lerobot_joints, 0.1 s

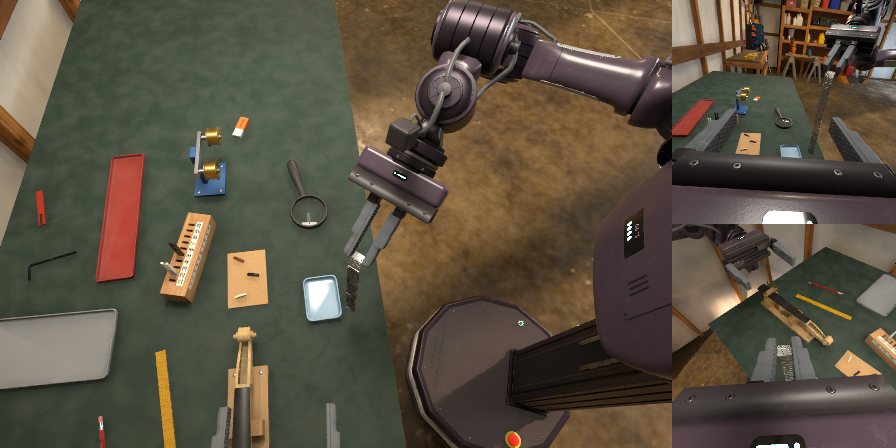R joints 76 24 -50 105 -71 -7 -90, 493 112 319, 25 78 -57, 95 -31 0, 17. L joints 31 79 -28 87 -34 65 -122, 535 320 277, 31 -95 -7, -95 -31 1, 110. Torso joints 722. Base. Camera 476 315 774, 12 -45 -89, -96 -28 2
{"right_j1.pos": 75.8, "right_j2.pos": 23.8, "right_j3.pos": -49.8, "right_j4.pos": 104.7, "right_j5.pos": -70.7, "right_j6.pos": -7.1, "right_j7.pos": -90.3, "right_grip.pos": 15, "left_j1.pos": 31.0, "left_j2.pos": 79.1, "left_j3.pos": -28.5, "left_j4.pos": 87.5, "left_j5.pos": -34.4, "left_j6.pos": 65.1, "left_j7.pos": -122.3, "left_grip.pos": 100, "t1.pos": 721.6, "forward.pos": 0.0, "left.pos": 0.0, "turn_left.pos": 0.0}

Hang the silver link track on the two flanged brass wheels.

{"right_j1.pos": 75.8, "right_j2.pos": 23.8, "right_j3.pos": -49.8, "right_j4.pos": 104.6, "right_j5.pos": -70.7, "right_j6.pos": -7.1, "right_j7.pos": -90.4, "right_grip.pos": 0, "left_j1.pos": 31.2, "left_j2.pos": 79.1, "left_j3.pos": -28.7, "left_j4.pos": 87.4, "left_j5.pos": -34.6, "left_j6.pos": 65.1, "left_j7.pos": -122.4, "left_grip.pos": 100, "t1.pos": 721.6, "forward.pos": 28.4, "left.pos": -39.4, "turn_left.pos": 1.8}
